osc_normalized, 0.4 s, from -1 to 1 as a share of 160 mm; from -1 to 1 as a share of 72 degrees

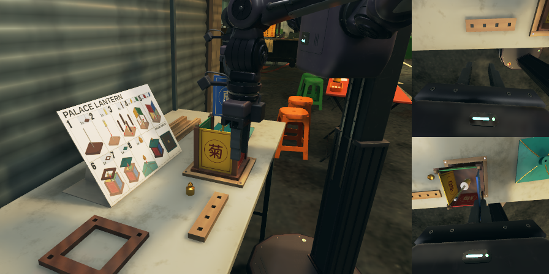R 375 -66 1104, 0 0 -100, -46 -89 0, 2. L 431 345 1031, 0 0 -100, -56 -83 0, 34. Base. Camera 577 909 1295, -11 -92 -37, -99 12 2

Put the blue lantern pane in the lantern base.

[0.000, -0.004, -0.048, 0.000, 0.000, 0.000, 1.00, 0.000, 0.000, 0.000, 0.000, 0.000, 0.000, 0.38, 0.000, 0.000, 0.000]
